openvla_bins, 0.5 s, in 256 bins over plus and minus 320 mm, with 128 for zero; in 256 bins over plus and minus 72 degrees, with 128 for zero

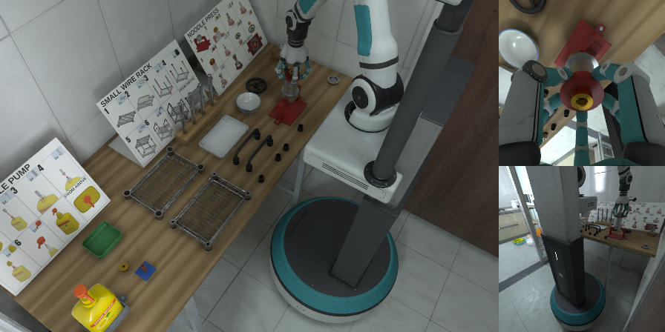R 165 -355 1636, 0 58 82, 63 64 -45, 54, tips 0 -35 147, 34 -11 147, 21 29 146, -21 28 147, -33 -11 146. Base. Camera 2093, 1 -58 -82

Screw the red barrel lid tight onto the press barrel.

128 128 128 128 124 122 95 128 125 129 132 126 129 131 132 129 125 132 129 124 127 129 128 128 128
